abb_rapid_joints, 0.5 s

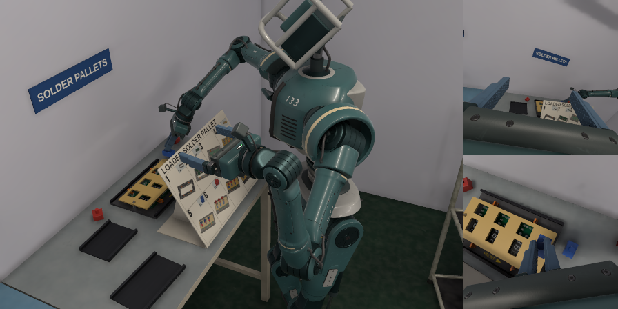R joints 83 83 -109 115 51 -45 -126, 448 -398 110, 52 -3 -86, -6 -100 -1, 12. L joints 38 34 30 121 -83 91 -4, 409 276 512, 60 -80 -7, -79 -60 10, 110. Torso joints 497. Base. Camera 536 1130 1041, -18 -82 -55, -97 24 -4
T_ROB_R: MoveAbsJ [83.1,83.0,-109.1,115.4,50.6,-45.0,-125.8], vmax, fine, tool0;
T_ROB_R: g_MoveTo 12.4;
T_ROB_L: MoveAbsJ [38.2,34.0,29.6,121.4,-83.3,90.7,-4.3], vmax, fine, tool0;
T_ROB_L: g_MoveTo 110.0;
Set_torso [496.9];
Set_base [0.0,0.0,0.0];

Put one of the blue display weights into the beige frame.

T_ROB_R: MoveAbsJ [82.6,69.8,-113.3,116.5,40.0,-50.0,-106.8], vmax, fine, tool0;
T_ROB_R: g_MoveTo 0.0;
T_ROB_L: MoveAbsJ [38.2,34.0,29.7,121.4,-83.2,90.7,-4.2], vmax, fine, tool0;
Set_base [0.0,0.1,0.0];
